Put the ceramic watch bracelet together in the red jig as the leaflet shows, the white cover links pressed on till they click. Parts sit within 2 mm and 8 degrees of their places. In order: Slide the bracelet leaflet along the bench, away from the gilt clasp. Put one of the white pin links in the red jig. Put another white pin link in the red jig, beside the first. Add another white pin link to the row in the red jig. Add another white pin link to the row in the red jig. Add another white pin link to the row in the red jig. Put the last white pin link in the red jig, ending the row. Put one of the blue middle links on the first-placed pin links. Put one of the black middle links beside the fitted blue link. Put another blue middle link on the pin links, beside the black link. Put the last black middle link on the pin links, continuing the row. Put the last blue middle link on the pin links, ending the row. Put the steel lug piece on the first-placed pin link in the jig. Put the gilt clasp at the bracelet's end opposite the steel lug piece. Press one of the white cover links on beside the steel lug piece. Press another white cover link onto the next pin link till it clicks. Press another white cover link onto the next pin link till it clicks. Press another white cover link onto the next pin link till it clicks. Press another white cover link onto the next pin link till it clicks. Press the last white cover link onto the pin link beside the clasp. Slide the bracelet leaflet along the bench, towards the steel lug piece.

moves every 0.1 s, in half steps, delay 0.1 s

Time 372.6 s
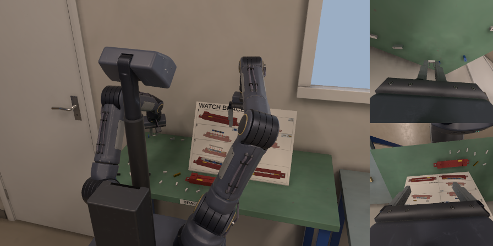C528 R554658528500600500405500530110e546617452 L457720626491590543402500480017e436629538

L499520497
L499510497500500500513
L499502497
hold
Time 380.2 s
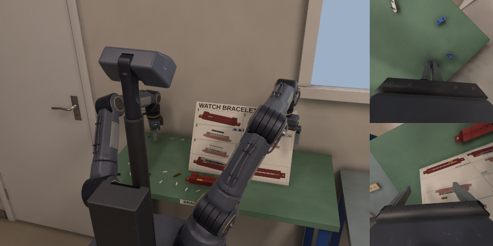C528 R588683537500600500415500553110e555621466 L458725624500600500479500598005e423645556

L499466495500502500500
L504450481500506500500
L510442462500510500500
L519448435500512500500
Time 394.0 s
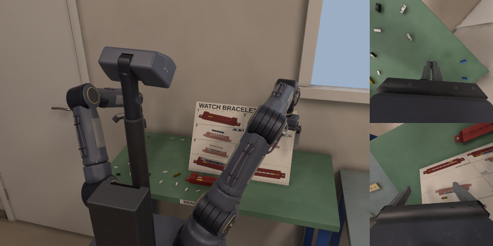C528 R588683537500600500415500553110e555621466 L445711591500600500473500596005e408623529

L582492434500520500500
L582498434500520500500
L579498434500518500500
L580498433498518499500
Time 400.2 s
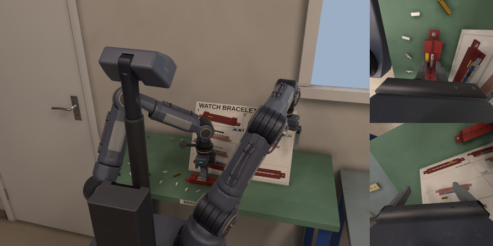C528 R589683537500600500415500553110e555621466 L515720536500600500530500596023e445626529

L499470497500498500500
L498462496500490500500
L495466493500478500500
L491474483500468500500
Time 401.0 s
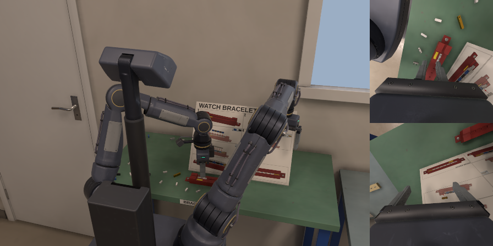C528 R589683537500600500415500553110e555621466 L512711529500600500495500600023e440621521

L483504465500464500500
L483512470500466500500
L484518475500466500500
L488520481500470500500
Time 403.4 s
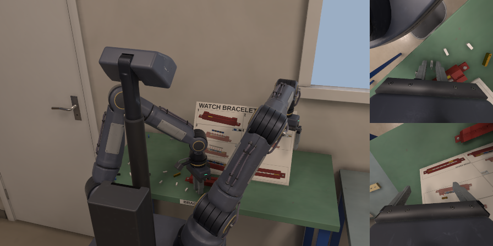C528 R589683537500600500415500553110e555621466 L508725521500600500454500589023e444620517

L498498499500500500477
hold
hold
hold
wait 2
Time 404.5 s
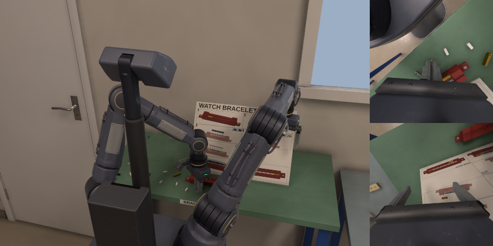C528 R589683537500600500415500553110e555621466 L508725521500600500454500589005e444620517

L496472500500504500500
L497466501501514498500
L500468500500524500500
L504466505500532500500
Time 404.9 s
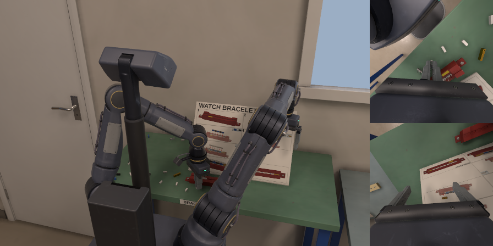C528 R588683537500600500415500553110e555621466 L508718521500600500463500593005e441619517

L508462509500536500500
L512468516500536500500
L517474519500538500500
L521484524500536500500
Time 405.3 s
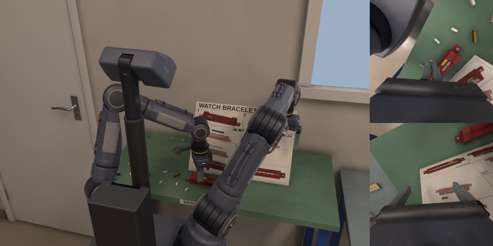C528 R589683537500600500415500553110e555621466 L511712525500600500489500599005e440620520

L525490526500538500500
L525496526500536500500
L523500525501532498500
L519502523503528499500
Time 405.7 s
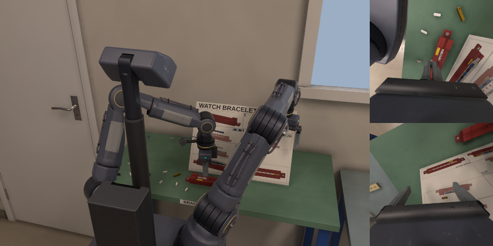C528 R589683537500600500415500553110e555621466 L516711531500600500516500599005e444623524

L515502518501524498500
L511506513500516500500
L507512508500508500500
L502512504
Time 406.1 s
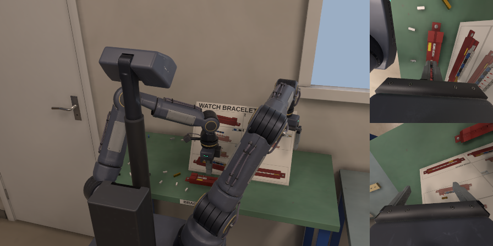C528 R589683537500600500415500553110e555621466 L519712534500600500529500596005e447625527

L500508500
hold
hold
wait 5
L498506499498502499500
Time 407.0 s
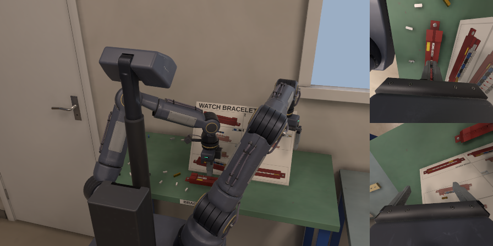C528 R589683537500600500415500553110e555621466 L520713534500600500529500596005e447626527

L498512499495502497500
L498516499493500496500
L497518498491500495500
L497516498493500496500
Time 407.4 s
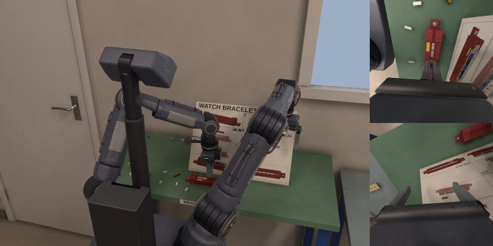C528 R589683537500600500415500553110e555621466 L520716534502600496530503595005e447627530

L498512499495500497500
L499510497
L498506499
L497502501
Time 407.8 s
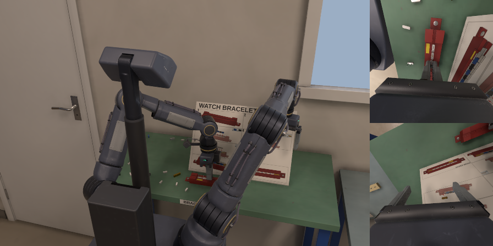C528 R589683537500600500415500553110e555621466 L520719534503600493530506595005e447628531

L495502504
L494502503504500500500
L493502501509500500500
L494502499510500503500
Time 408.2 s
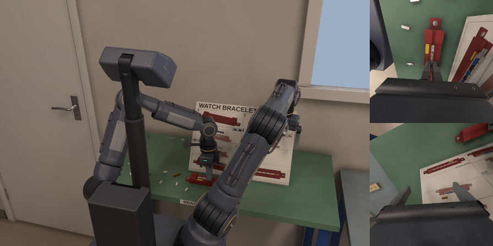C528 R589683537500600500415500553110e555621466 L520720534504600495530504595005e447627530

L496502500510498506500
L497502498
L497500498502500504500
L497500498
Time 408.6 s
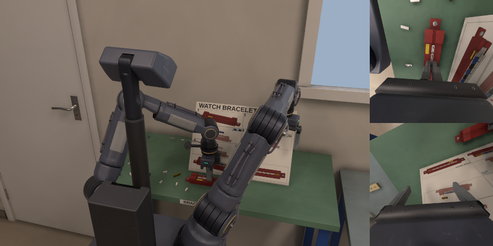C528 R589683537500600500415500553110e555621466 L520720534501600500529500596005e449627529

hold
hold
L497500498500500500518
hold
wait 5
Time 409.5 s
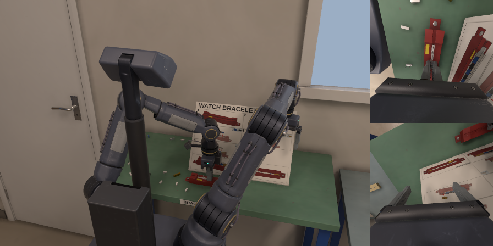C528 R589683537500600500415500553110e555621466 L520720534500600500529500596008e449627529

hold
hold
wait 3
L499484497
L494468499500498500500
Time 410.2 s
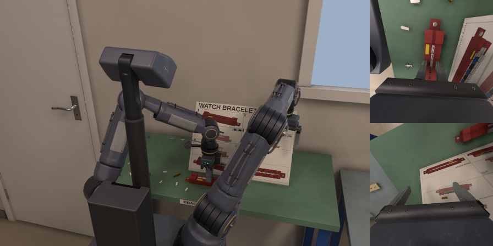C528 R589683537500600500415500553110e555621466 L520720534500600500529500596023e449627528

L473456510500490500500
L449458524500478500500
L423470534500470500500
L405484542500464500500
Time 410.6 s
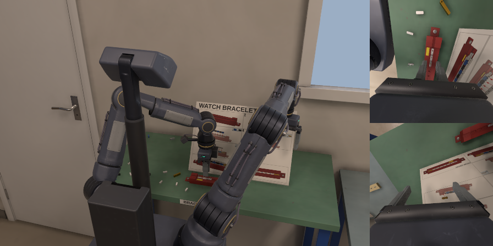C528 R589683537500600500415500553110e555621466 L512712537500600500519500598023e438622526

L401492545500464500500
L398496546500464500500
L398498546500464500500
L398500546500464500500
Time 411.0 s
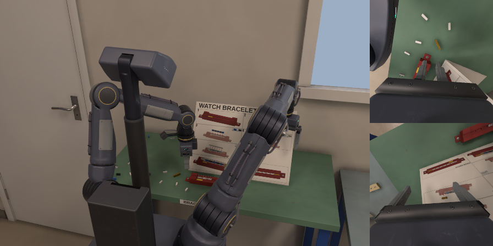C528 R588683537500600500415500553110e555621466 L491710547501600500492500600023e422619522

L396500545500462500500
L399498544501464503500
L398498546501464503500
L401500545500464500500
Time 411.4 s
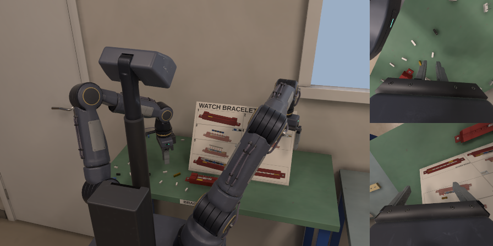C528 R588683537500600500415500553110e555621466 L469710557500600500465500594023e410618517

L398500546500462500500
L398500546500464500500
L402504543500466500500
L410508541502466501500
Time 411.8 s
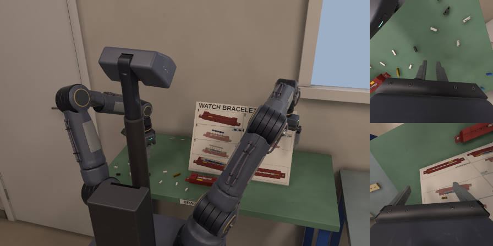C528 R588683537500600500415500553110e555621466 L448711567501600500441501581023e402618512

L426516534501470503500
L440524525499476502500
L463528516500486500500
L483526506502492501500
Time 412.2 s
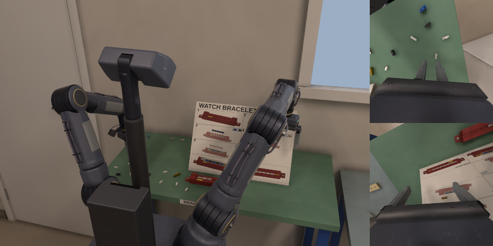C528 R588683537500600500415500553110e555621466 L433715574500600499426501567023e401618514

L493520501
L497512498
hold
hold
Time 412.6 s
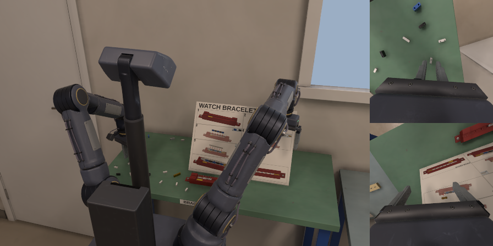C528 R588683537500600500415500553110e555621466 L432719574500600500425500566023e402619515

hold
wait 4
L500508500
L500518500
L499522497
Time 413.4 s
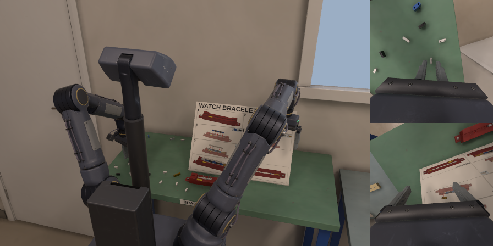C528 R588683537500600500415500553110e555621466 L432720575500600500425500566023e402619516

L499520497
L498514499
L500508500
hold
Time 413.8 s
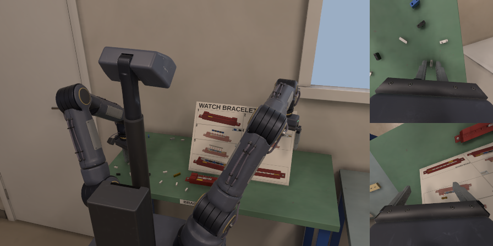C528 R588683537500600500415500553110e555621466 L432724575500600500425500566023e403619518

L499500497
L499500497500500500477
hold
hold
hold
